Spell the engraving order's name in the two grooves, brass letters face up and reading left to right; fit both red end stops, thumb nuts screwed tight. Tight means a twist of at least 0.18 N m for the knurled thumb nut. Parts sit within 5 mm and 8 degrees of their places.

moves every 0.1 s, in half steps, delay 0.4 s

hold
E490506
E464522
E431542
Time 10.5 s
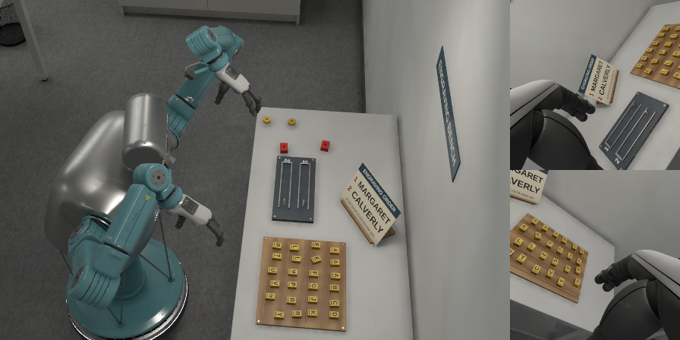C551 R463847484500600500593500463096t515488623i521606624m504606625e407826433 L486832584500600500407500537096t515512623i521394624m504394625e476829648

E403559
E389567
E395563
E420548
hold
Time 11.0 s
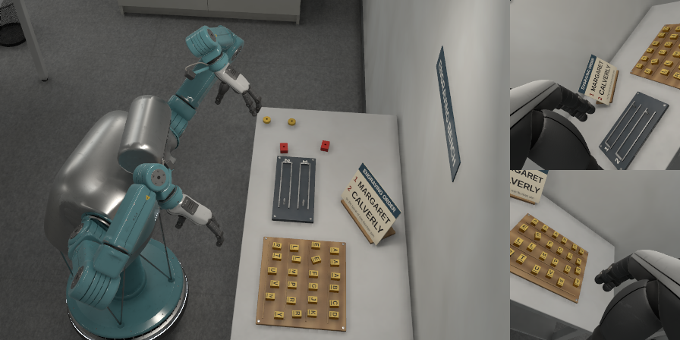C551 R463847484500600500593500463096t515488623i521606624m504606625e407826433 L486832584500600500407500537096t515512623i521394624m504394625e476829648

hold
hold
hold
hold
hold
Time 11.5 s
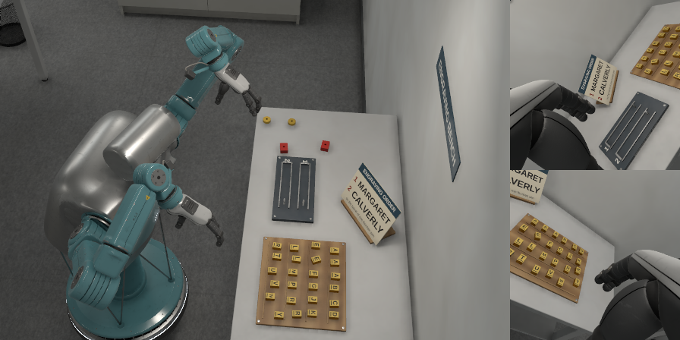C551 R463847484500600500593500463096t515488623i521606624m504606625e407826433 L486832584500600500407500537096t515512623i521394624m504394625e476829648

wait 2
Ri498500500m500487500
Ri496500500m500461491
Ri495500500m501444468
Rm502454454
Ri498500500m502477460
Rm501494479
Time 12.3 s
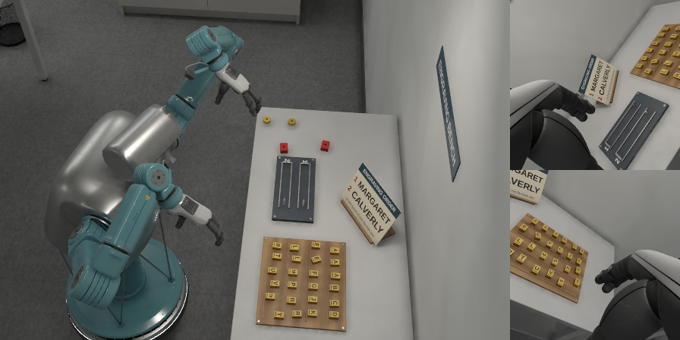C551 R463847484500600500593500463094t515488623i519605624m504589624e407826433 L486832584500600500407500537096t515512623i521394624m504394625e476829648

hold
hold
hold
Li501500500
Lm501500500
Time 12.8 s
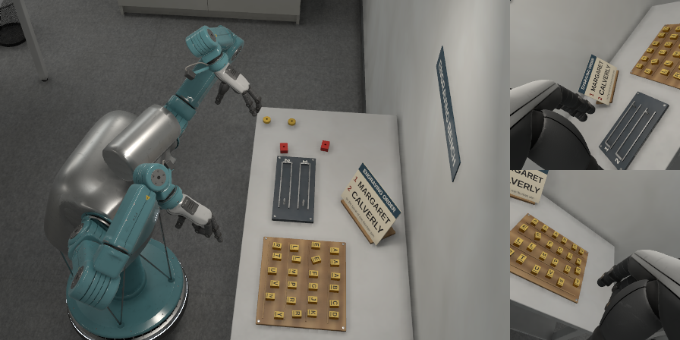C551 R463847484500600500593500463072t515488623i516605624m506543575e407826433 L486832584500600500407500537096t515512623i521394624m504394625e476829648

Li502500500m502500500
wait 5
B502501503
B510507513
B522515529
B534523544
B542529554
B545532558
B543531557
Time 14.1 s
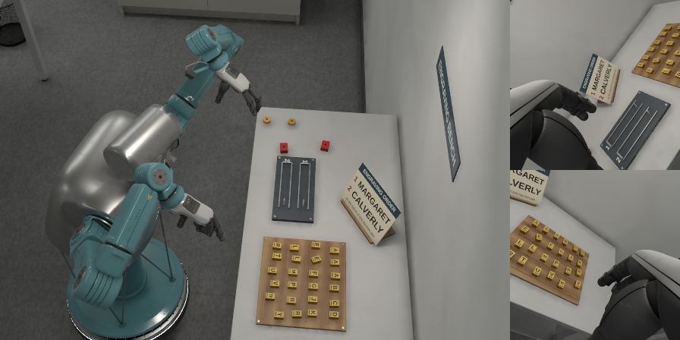C551 R468846486501600500594500466072t515488623i516605624m506543575e418826436 L488832587501600500406500534096t515512623i523394624m506394625e478829654

B538527550
B529520538
B516512523
hold
hold
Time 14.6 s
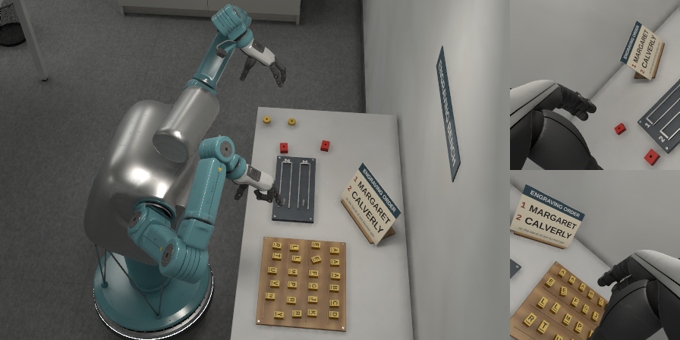C551 R509847516500600500599500486072t515488623i516605624m506543575e471826456 L508833619500600500401500514096t515512623i523394624m506394625e483829682

hold
hold
hold
hold
hold
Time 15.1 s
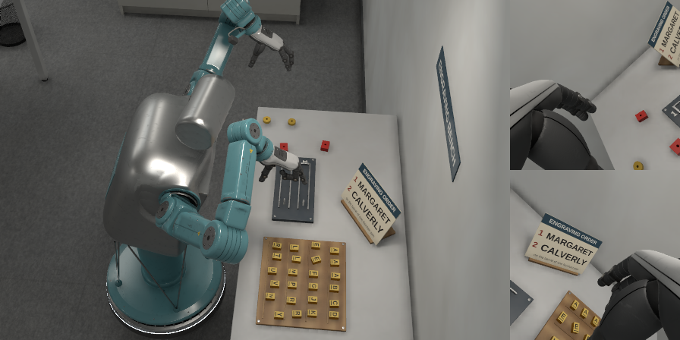C551 R518846526500600500600500492072t515488623i516605624m506543575e480826461 L511832628500600500400500508096t515512623i523394624m506394625e483829687

hold
R500498500 L500498500
R498492501e504498501 L498492501e498494501
R496484501e509494503 L496484501e494486500
R496474501e507488504 L496476499e492476500
R498466501499500498500e503480503 L498468499499500498500e494470500
R499460498e499472504 L498460501e493462498
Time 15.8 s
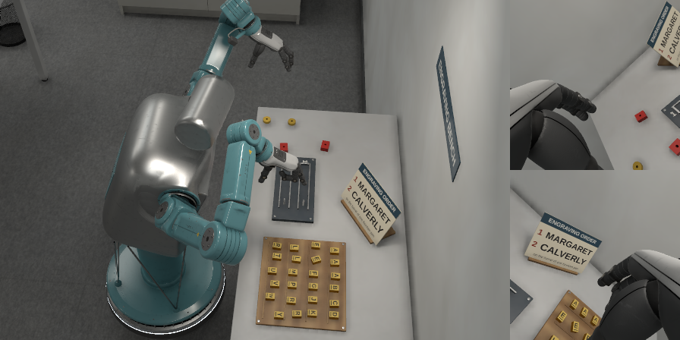C551 R518847526500600500600500492072t515488623i516605624m506543575e480826461 L511832628500600500400500508096t515512623i523394624m506394625e483829687

R498454501e497466505 L498452501e493458496
R498446501e497464509 L498446501e495454491
R500452500e496466507 L500452500e496458493
R500460500e495468504 L500460500e495462497
R500458500e493466504 L500458500e495460497
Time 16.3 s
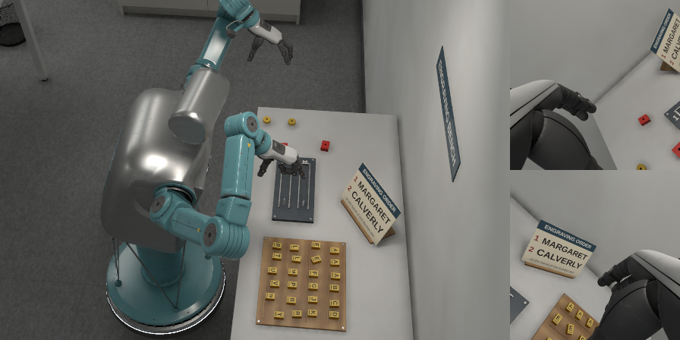C551 R518837526501600500600499492072t515488623i516605624m506543575e481819463 L510823628501600500400501508096t515512623i523394624m506394625e481820687

R500456500e493464504 L498456501e493460496
R500460500e493466504 L500460500e493462498
R500460500e493466504 L502460499e493462498
R500460500e493466504 L500460500e493462498
R500462500e493466504 L500462500e493464498
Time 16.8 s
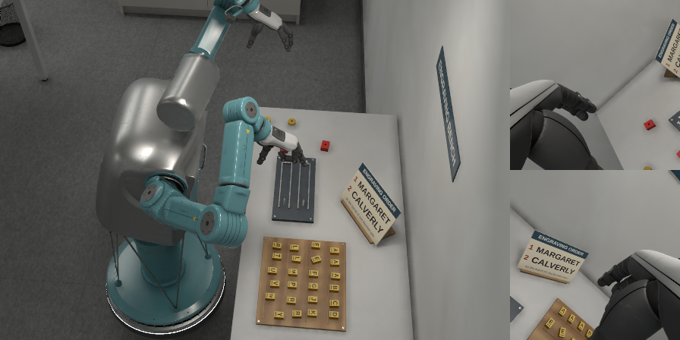C551 R517826526501600500600499492072t515488623i516605624m506543575e480812464 L510812628501600500400501508096t515512623i523394624m506394625e480811686

R500462500e493466504 L500462500e495464497
R500458500e493466504 L500460500e497462497
R500460500e493464504 L500458500e495460497
R500458500e493462504 L500458500e493460498
R502456499e493462506 L502456499e494458495
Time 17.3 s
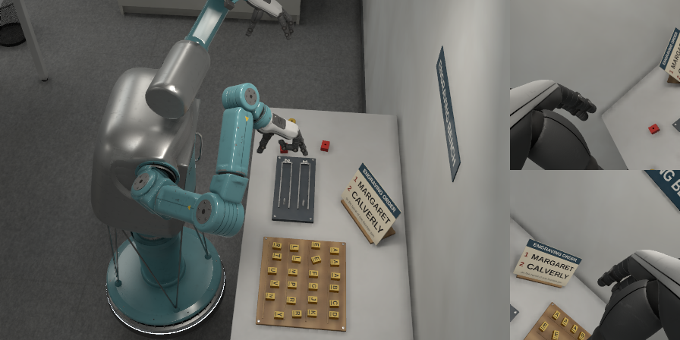C551 R517815526501600500600499492072t515488623i516605624m506543575e478802466 L510801628501600500400501508096t515512623i523394624m506394625e478800685

R502456499e493464506 L502456499e494458495
R500460500e495466504 L500460500e495462497
R500462500e495464504 L501460502e495462497
R501460502e495464504 L502460501e495460497
R502456499e495462506 L502458499e495458497
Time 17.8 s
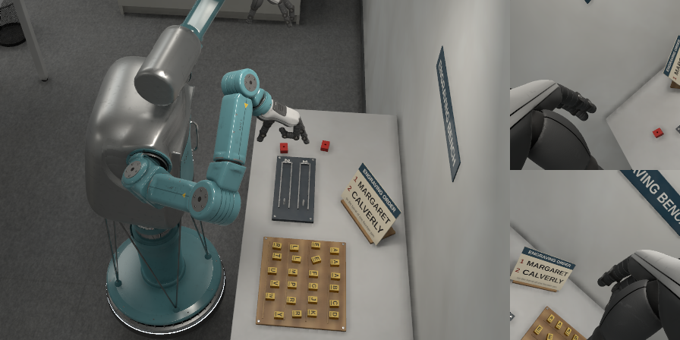C551 R517802526501600500600499492072t515488623i516605624m506543575e476790467 L510788628501600500400501508096t515512623i523394624m506394625e476787684

R502454499e496462507 L502454499e496456495
R502456499e495462506 L502454499e496458495
R502460499e498464507 L500458500e496460495
R502462499e498468507 L500462500e495462497
R500462500e500470506 L502464499e497462497
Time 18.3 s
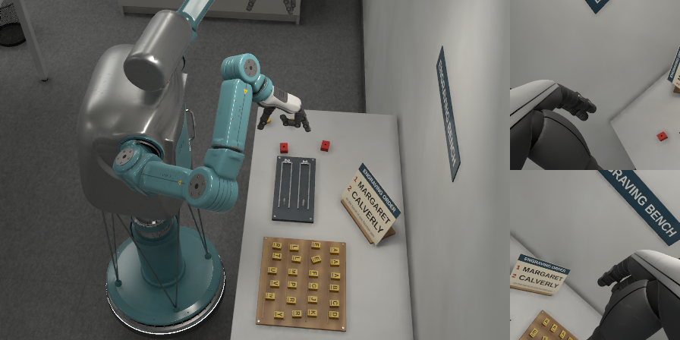C551 R518791526501600500600499492072t515488623i516605624m506543575e474780469 L510777628501600500400501508096t515512623i523394624m506394625e475777683

R500464500e500470506 L502466499501500502500e496462499
R502470499501500502500e501472504 L502470499e494464502
R502480499e503482503 L502478501e497474503
R502488501e506494505 L502488501
Re505504503
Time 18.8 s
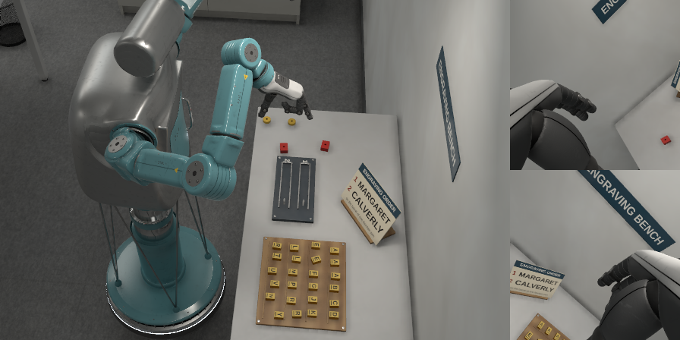C551 R518780526501600500600499492072t515488623i516605624m506543575e474772470 L511766628501600500400501508096t515512623i523394624m506394625e474766682

L502498499
hold
hold
hold
R502522491t500503501i500497501e488504483 L502524508t500497501i500506501m500503500e485508519
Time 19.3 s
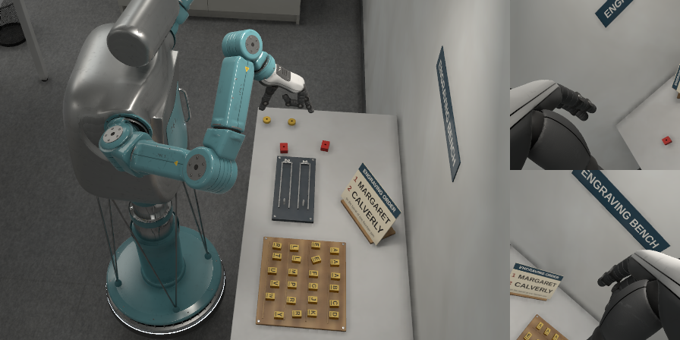C551 R518776526500600500600500492072t515488623i516605624m506543575e475770471 L511762629500600500400500508096t515512623i523394624m506394625e474763682

R503550482t500508501i500492501e474508462 L505554517t500492501i500512501m500509500e468520539
R505574475t500511501i500489501e462512449 L506580525t500489501i501514501m500512500e463538551
R505590469t500512500i500488500e461524447 L507598529t500488500i501512500m500512500e467554552
R507598467t500512500i500487500e470542450 L510608533500496500500t500489500i500511500m500512500e469564549
R507602467t500512500i500487500e477554457 L512608532500494500500t500488500i500511500m500512500e467562543
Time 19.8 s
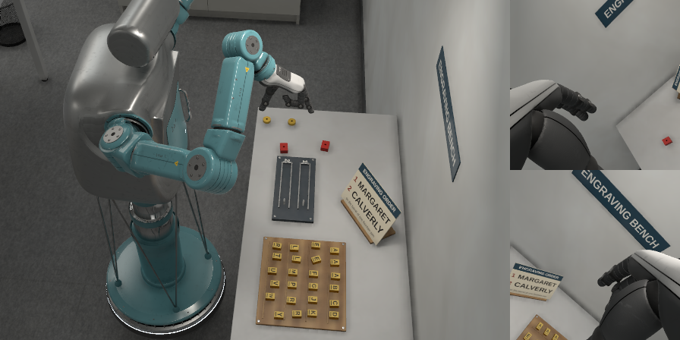C551 R519779525500600500600500492069t515489623i516604624m506543575e472771467 L512766629500600500400500508096t515511624i523399625m506396625e471765686

R507602467t500514500i500487500e476556461 L512606532500492500500t500487500i500511500m500512500
R504602465t500513500i500487500e474558464 L510606533500492500500t500488500i500511500m500512500
R505600467499500498500t500511500i500495500 L508606533500490500500t500489500i500505500m500511500
R507600467t500507500i500496500 L510606533498490501500t500497500i500504500m500505500
R507600467t500501500i500497500 L510608533500490500500t500498500m500503500
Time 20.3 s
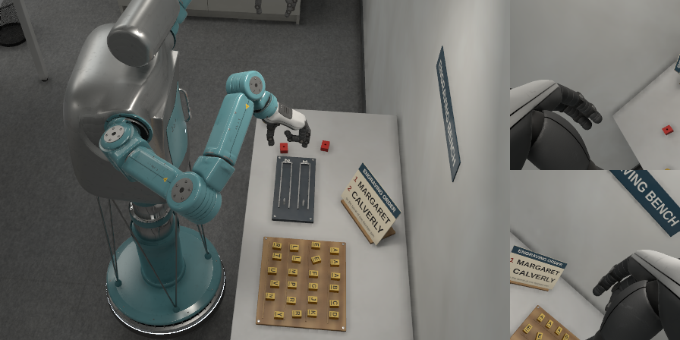C551 R520802517500600500600500492043t515506624i516585625m506543575e466779457 L514790637500600500400500506064t515494624i524417626m506413625e464777697

R507600467t500502500 L510608533500490500500
R507602467499500498500t500506499i500494499m500500499 L510606533500490500500t500492499i499505499m500505499
R505602467t500501500i499499500 L510606533499490498500t500499500i500501500m501500500
R505600467t500505499i500495499 L510608533499490498500t500494499i500503499m500503499
R506600465499502498500t500498500i500502500m500500501 L509608531500492500500t500501500i500498500m500498500
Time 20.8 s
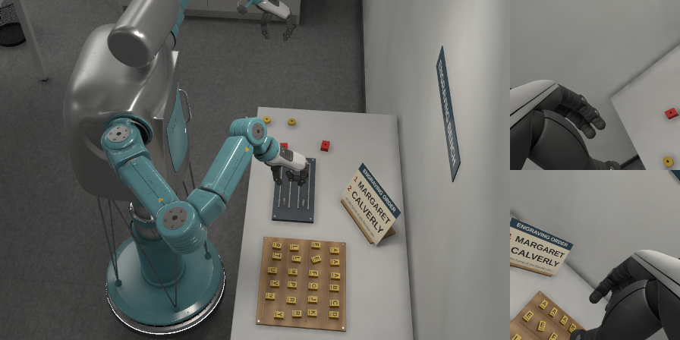C551 R522829508501600500600499492023t515521624i516573625m506543575e458794449 L516819646500600500400500497040t515482624i524427626m506426625e453791704

R506602465m500500501 L509608529500492500500i500498500
R507602467501500498500e482526495 L507604523500492500500
R507602467 L504588513500494500500
R505600467499500498500i499500501 L501564504499496498500
R505600474 L500536500
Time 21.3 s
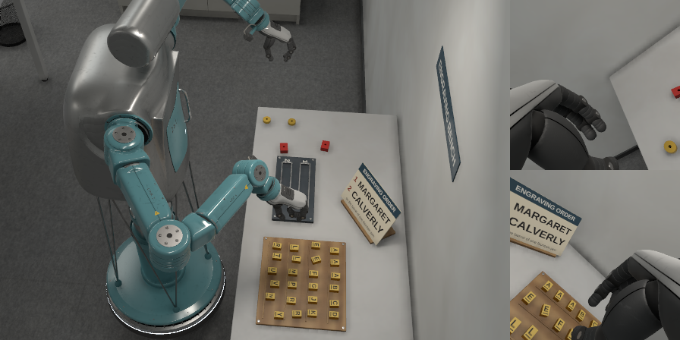C551 R524857499502600499600498491016t515525624i516569625m506543574e451805445 L519848654500600500401500489032t515476624i524430625m506429625e446798707

R504596478
R502578487
R501556496
R500530500
hold
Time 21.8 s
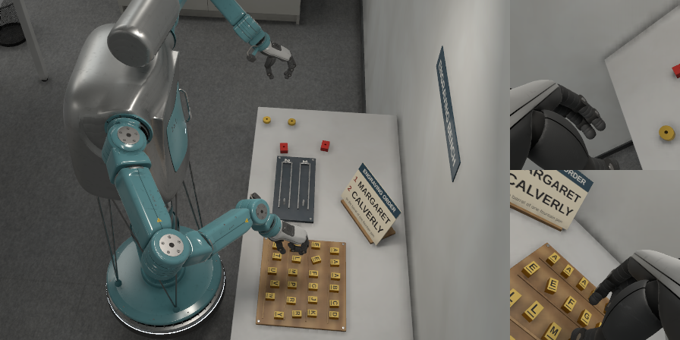C551 R525887490503600500600497491021t515522624i515572626m506543575e449816446 L520869657500600499401500484036t515478624i524428625m506428625e447801706

hold
hold
hold
R506520507500502500500e513506509
R511540509
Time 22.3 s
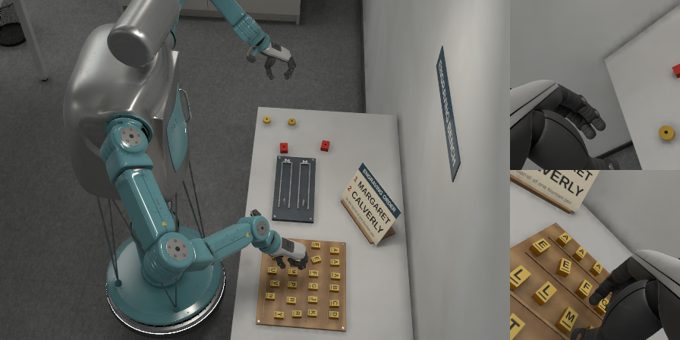C551 R525897489503600500600497491021t515522624i515572626m506543574e449819447 L520869657500600499401500484036t515478624i524428625m506428625e447801706

R509540508
R503526503t500502500i500495499
R500516500t500504500i500493499
R500512500i500494500
R500508500t500504500i500496500
Rt500503500i500496500
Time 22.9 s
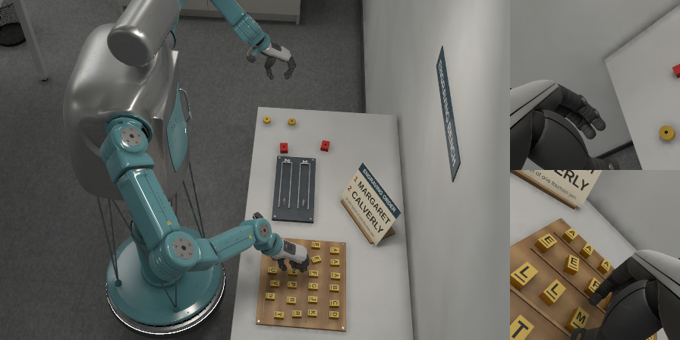C551 R527904490503600500600497491020t515522624i515572626m506543574e452823450 L520869657500600500401500484036t515478624i524428625m506428625e447801706

Rt500503500i500499500
R500500500t500502500i501496499m500500499
Rt500506499i501491498m500500497
Rt501511497i502487496
R500498500t501512497m500500497
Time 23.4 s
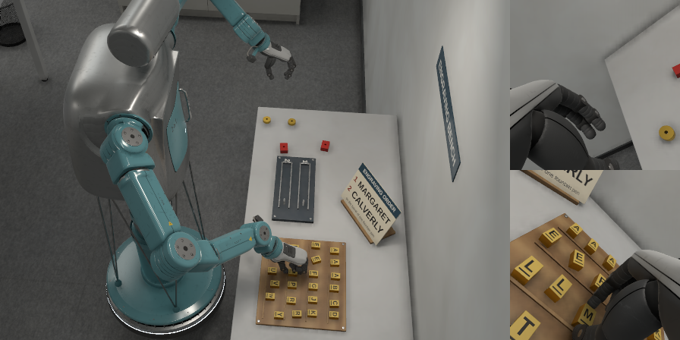C551 R527906490503600500599497491013t515527624i515565626m506543574e452824451 L520869657500600499401500484036t515478624i524428625m506428625e447801706

R502480506t501513496i502487496m500500497
R503462516t501513497m500500497
R507462550m500500497
R511472584m500500497e542508527
R517482604e555518544
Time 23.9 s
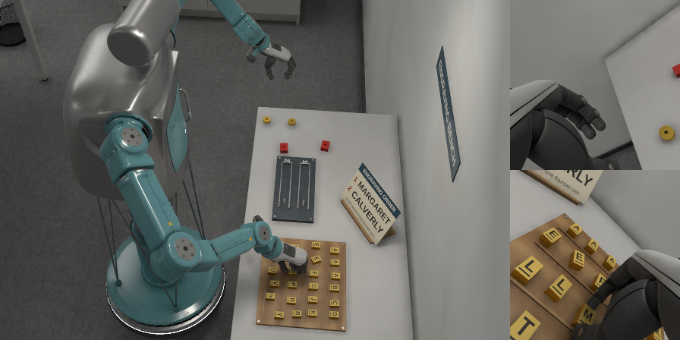C551 R527905491503600500599497490011t515527624i516563625m506543570e452823450 L520869657500600500401500484036t515478624i524428625m506428625e447801706

R518490607m500500497e558524555
R514494611e558526562
R514496609e556526569
R516496608499500498500m500501498e554524574
R516494610e549522579
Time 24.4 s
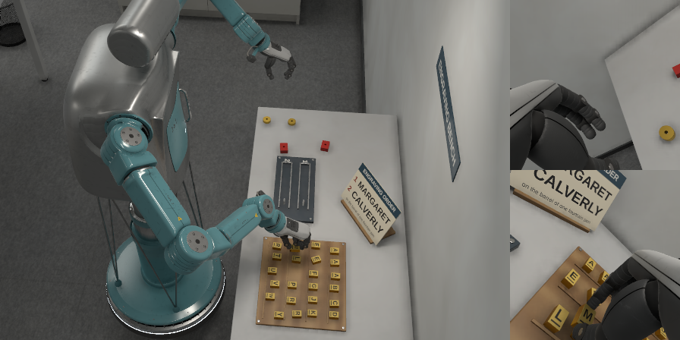C551 R530898512503600500600497491011t515527624i516563625m506543566e463826459 L520868657500600500401500484036t515478624i524428625m506428625e447801706

R516494610e544518585
R516496608e540516590
R516500608e535514594
R516502608e529512598
R516502610e522510602
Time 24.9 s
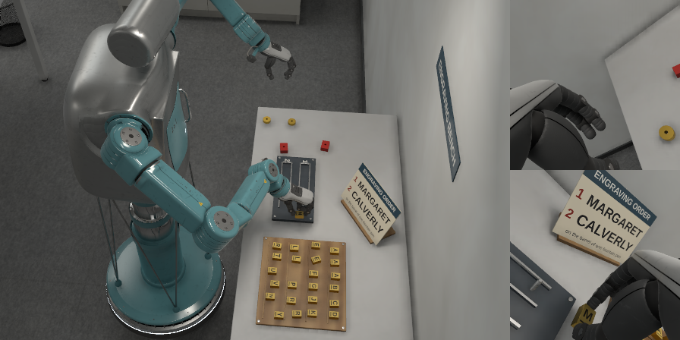C551 R534897542504600499599496491012t515527624i516563625m506544563e477832479 L520868657500600500401500484036t515478624i524428625m506428625e447801706

R514504609e513506607
R513508607e506504609
R514508600e499500607
R512510580
R508508556
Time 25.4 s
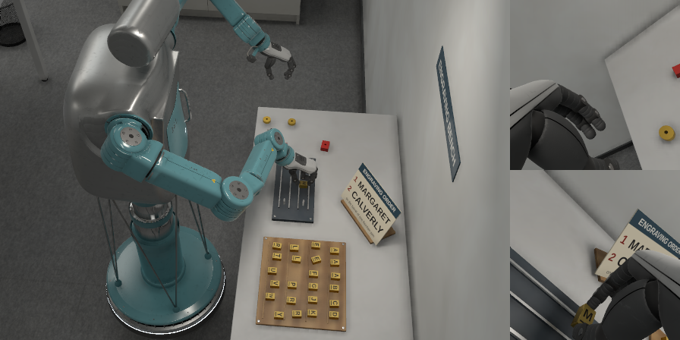C551 R538897568503600499599497490012t515527624i516563625m506544563e483835501 L520869657500600500401500484036t515478624i524428625m506428625e447801706

R504506528
L500500500
hold
hold
hold
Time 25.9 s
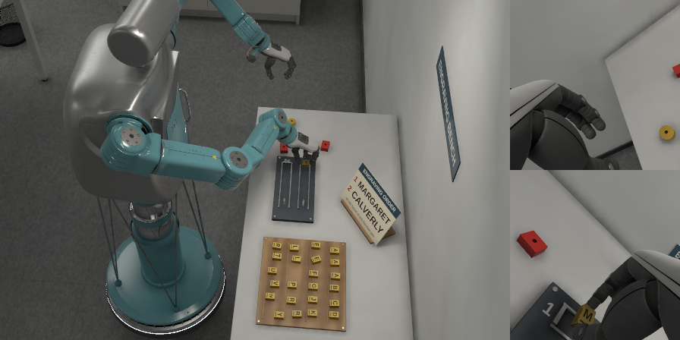C551 R541900589503600499599497490012t515527624i516563625m506544563e483835527 L520869657500600500401500484036t515478624i524428625m506428625e447801706

R498510501
R497518503
R497520505
R500518506
R500514506
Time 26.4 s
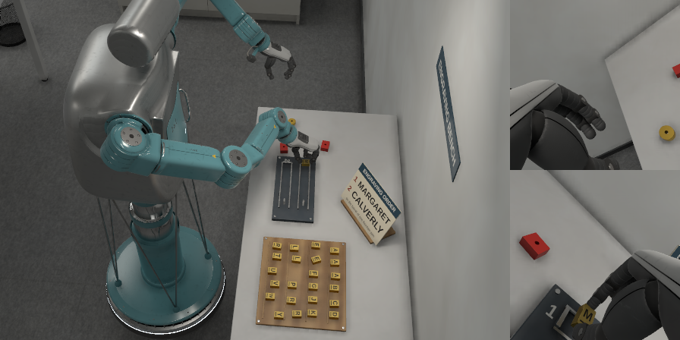C551 R541901590504600499599496490012t515527624i516563625m506544563e482835528 L520869657500600500401500484036t515478624i524428625m506428625e447801706

R501510504
R501506502
hold
hold
Rt501507499i501494499
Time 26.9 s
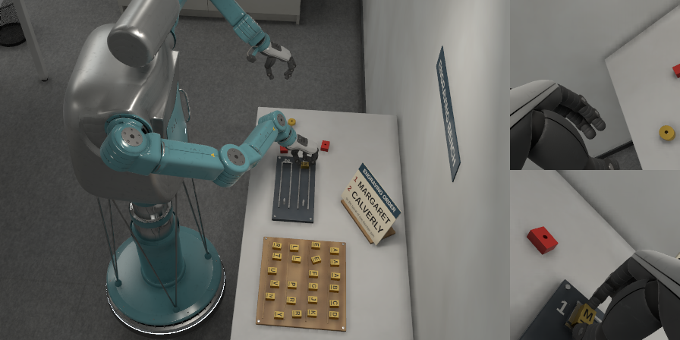C551 R541905591504600499599496490012t515527624i515563625m506544563e481837531 L520869657500600500401500484036t515478624i524428625m506428625e447801706

Rt501500500i500499500
Rt500499500i500501500
R500496500t500498500i500501500
R503482489t500498500i500502500
R506468473t500497500i500502500
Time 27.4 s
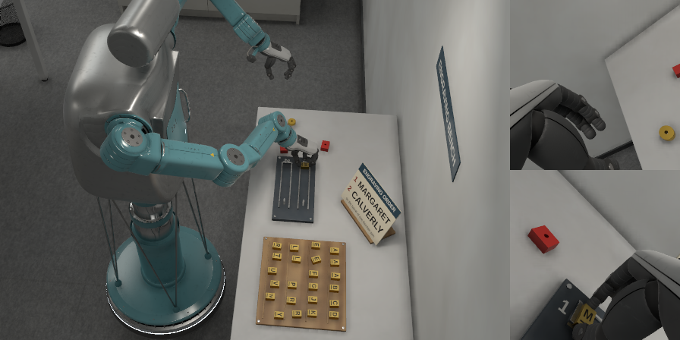C551 R541905591504600499599496490012t515527624i515564625m506544563e480837531 L520869657500600500401500484036t515478624i524428625m506428625e447801706

R514474442t500497500i500505500m500500502e520488434
R518486415m500499507e516490414
R520496400i500504500m500498508e510494407
R521500397m500499507e502494410
R521500397m500500504e497492413
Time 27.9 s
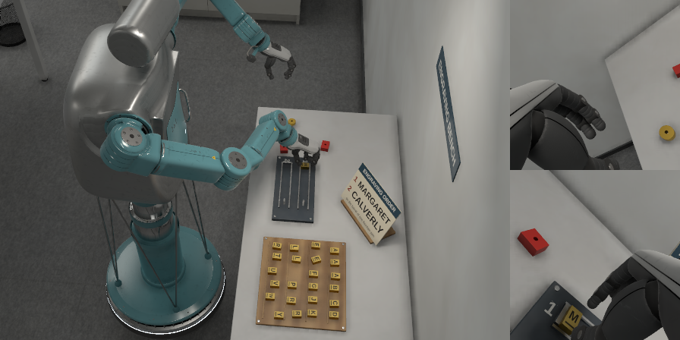C551 R542900585504600499599496491018t515523624i515567626m506544564e483835523 L520869657500600499401500484036t515478624i524428625m506428625e447801706

R522500399e492490419
R522500399m500501502e490490424
R521500397e486488427
R521500397e484486432
R522500399e481486437
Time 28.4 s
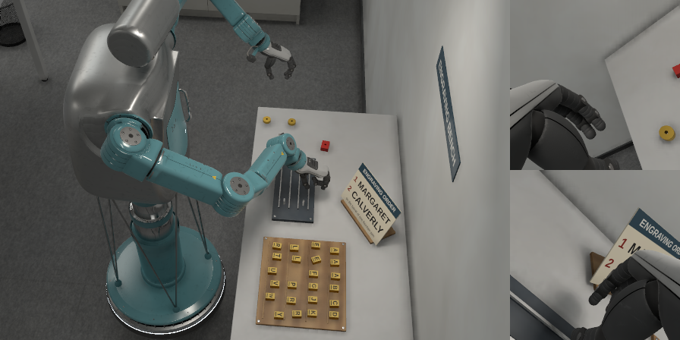C551 R547900560504600499599496491020t515522624i515572626m506543573e484834504 L520869657500600499401500484036t515478624i524428625m506428625e447801706

R522500399e481486443
R521500397e482484447
R522502399
R518506409
R515510431
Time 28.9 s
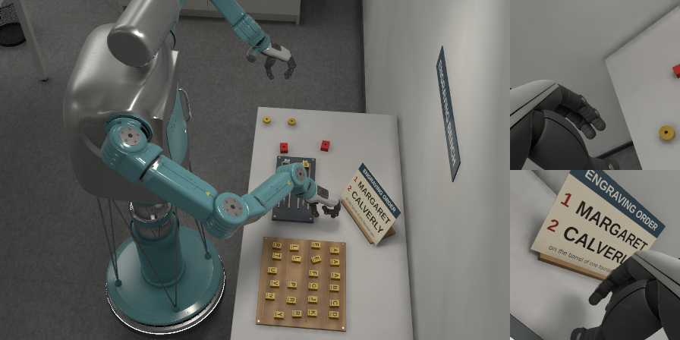C551 R554900530504600500599496491021t515522624i515572626m507544574e479830482 L520869657500600499401500484036t515478624i524428625m506428625e447801706

R510516455
R504512480
R500506494
hold
R500500500
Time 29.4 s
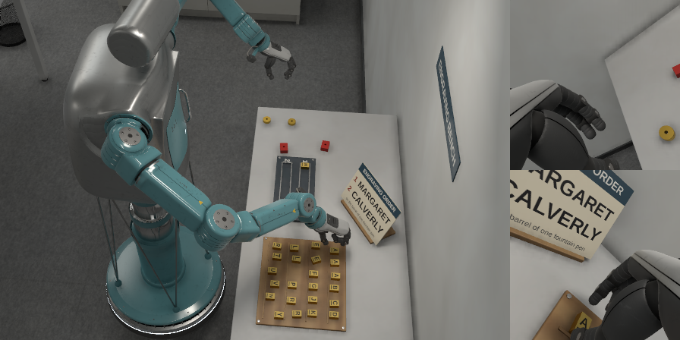C551 R558902509504600500599496491021t515522624i515572626m507544574e475828473 L520869657500600499401500484036t515478624i524428625m506428625e447801706

hold
R501508502
R501518502t500503500i500496500
R501518502t500505500i500494500
R500514500t500505500i500494500
R500508500t500505500i500494500
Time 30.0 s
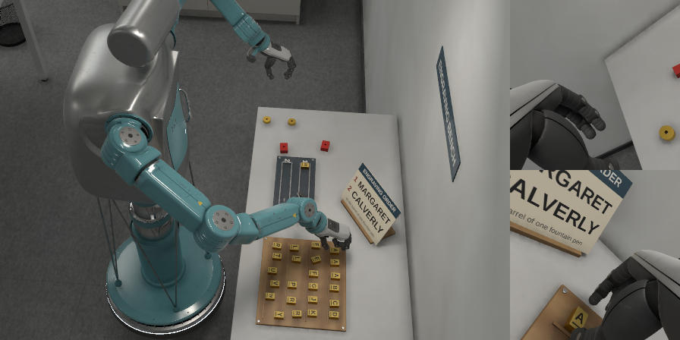C551 R558903508504600499599496490021t515522624i515572626m507544574e475828473 L520869657500600499401500484036t515478624i524428625m506428625e447801706

R500504500t500504500i500494500
R500502500t500502499i500497499
Rt500507498i501492497m500500498
Rt501512497i502488496m500500497
Rt501513497i502487496m500500497
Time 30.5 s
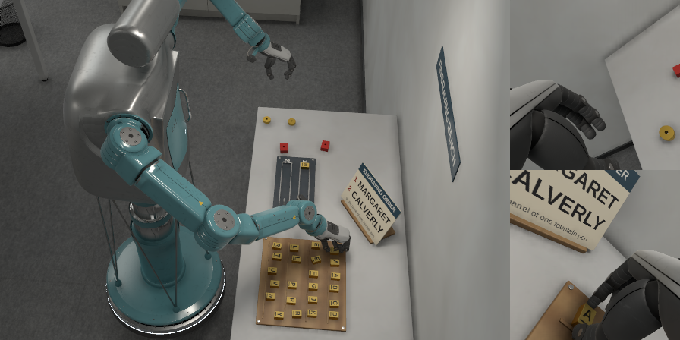C551 R559906509504600499599496490012t515527625i515565626m507544574e475830475 L520869657500600499401500484036t515478624i524428625m506428625e447801706

R498498501m500500497
R498480507m500500497
R497462518m500500497
R488464552m500500497e511484503
R480476585e518494524
R477488605m500500497e520508540
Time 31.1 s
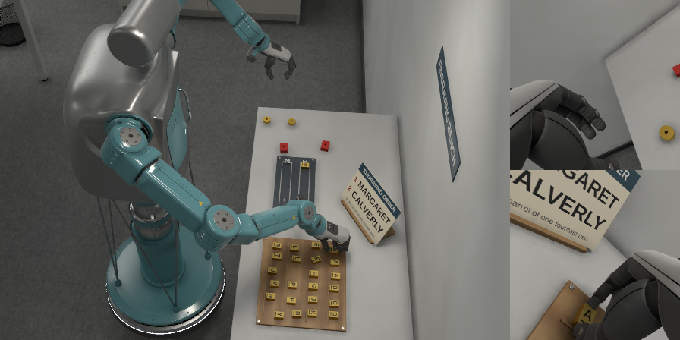C551 R558905509504600499599496491011t515528624i515564625m507544570e475830475 L520869657500600500401500484036t515478624i524428625m506428625e447801706

R475496610e519514551
R473500611m500500497e520516559
R475498610e519516563
R475500610e516516568
R474500608m500501498e516514575
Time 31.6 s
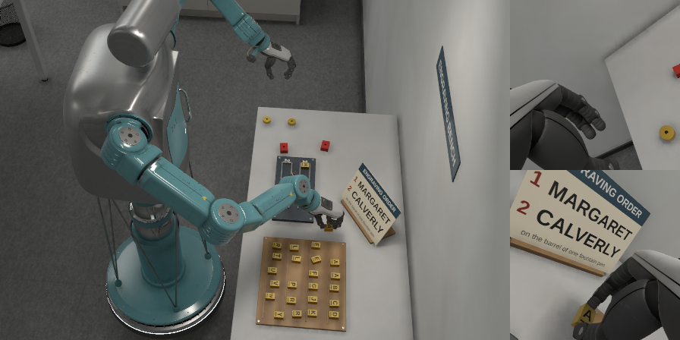C551 R553899531504600499599496490011t515528624i515564625m507544566e479830482 L520869657500600500401500484036t515478624i524428625m506428625e447801706

R474500608e514512579
R474500608e508512583
R476500607e503508587
R477500603e499504586
R481502583e493504573
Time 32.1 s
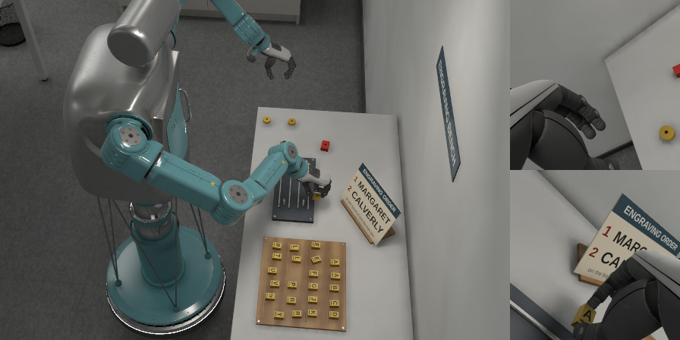C551 R546899560504600499599496490012t515528624i515564625m507545563e484834501 L520869657500600500401500484036t515478624i524428625m506428625e447801706

R486504558e493502552
R492502530e495500526
hold
R500500500502500499500
hold
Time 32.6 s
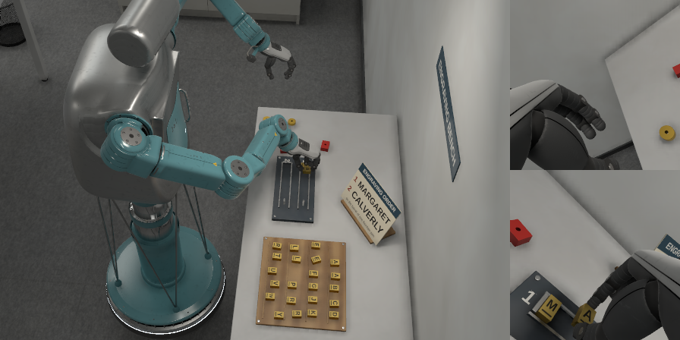C551 R541900584504600499599496490012t515528624i515564625m507545562e484835522 L520869657500600500401500484036t515478624i524428625m506428625e447801706

hold
R500508500500498500500
R498518501
R499520504
R502516506
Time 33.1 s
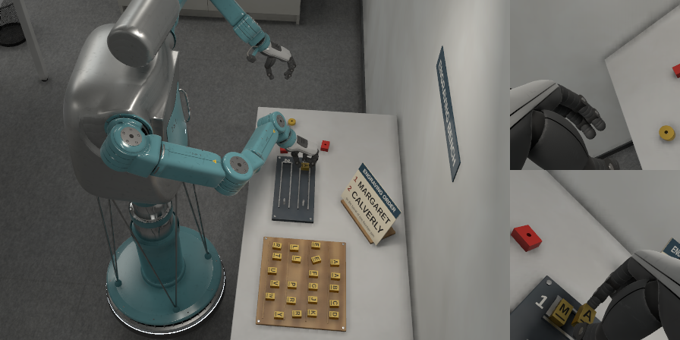C551 R540900585504600500599496490012t515528624i515564625m507545562e483835523 L520869657500600499401500484036t515478624i524428625m506428625e447801706

R502514506
R499512504
hold
hold
hold
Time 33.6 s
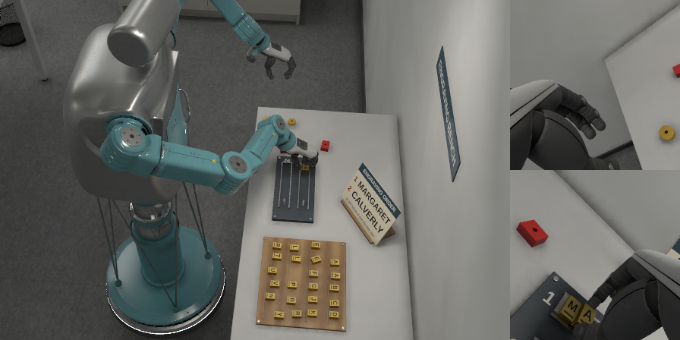C551 R540904586504600500600496491012t515528624i515564625m507545562e482837525 L520869657500600499401500484036t515478624i524428625m506428625e447801706

Rt501507498i501494498
Rt501500500i500499500
Rt500499500i500501500
R499496498t500498500i500501500
R498480488t500498500i500502500
R498466471t500497500i500502500
R493468442t500496500i500505500m500499504
R489478414t500497500m500498507e509490403
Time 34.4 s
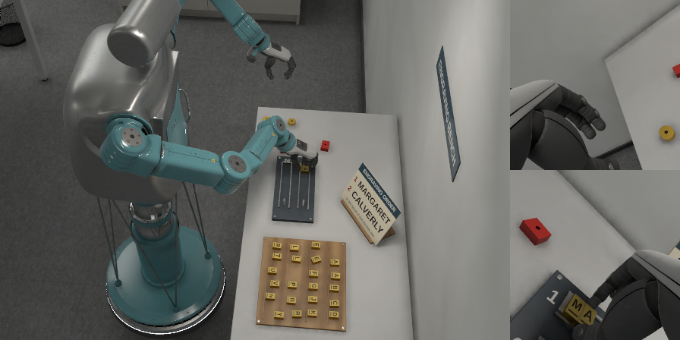C551 R540905587504600500600496491014t515526624i515566625m507545562e482837525 L520869657500600499401500484036t515478624i524428625m506428625e447801706

R488486397m500499509e501488393
R487492395
R485496396m499500505
R485498396m499500502
R487500393m500500502e472484408
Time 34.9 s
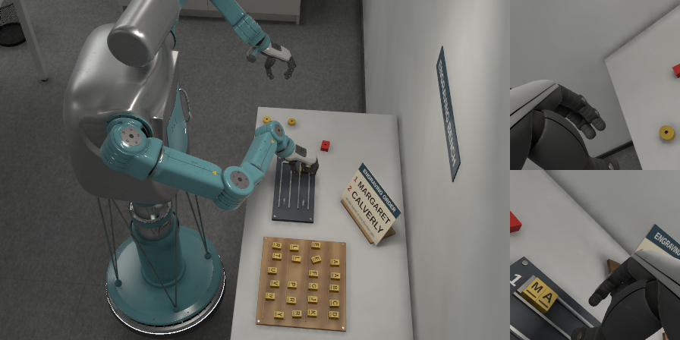C551 R538898569504600500600496491020t515523624i515571625m507543569e484835504 L520869657500600499401500484036t515478624i524428625m506428625e447801706

R487502393499502502500e468480414
R487504395e461480418
R487504395e455480422
R485504396e452478425
R485504396500502500500e450476430
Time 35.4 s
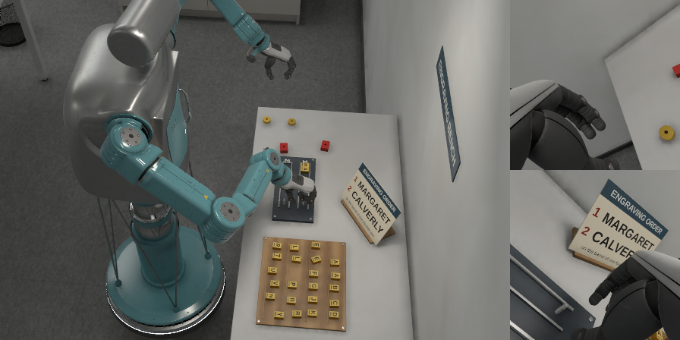C551 R534897541504600500600496491020t515522624i515572625m506543574e476832479 L520869657500600499401500484036t515478624i524428625m506428625e447801706

R487504395e447474436
R487504395e445472441
R487504393e445472448
R487504393e446472454
R487504395e448472459
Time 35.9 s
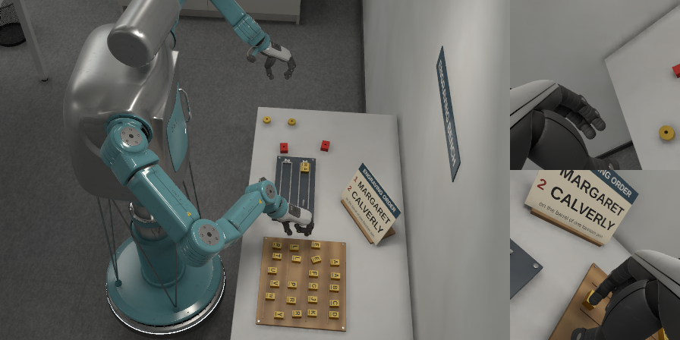C551 R531898515504600500599496490020t515522624i515572625m507543574e466827462 L520869657500600499401500484036t515478624i524428625m506428625e447801706

R485504396e452474466
R486504398500502500500
R488508403
R491514428
R494518454
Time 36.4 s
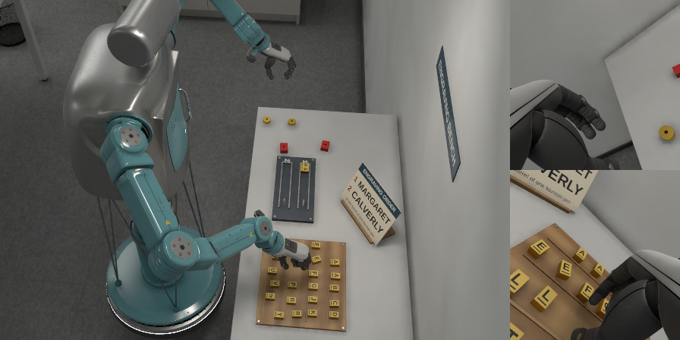C551 R527899484504600500599496490020t515522624i515572625m507543574e449819447 L520869657500600499401500484036t515478624i524428625m506428625e447801706

R497514478
hold
hold
hold
R499510502
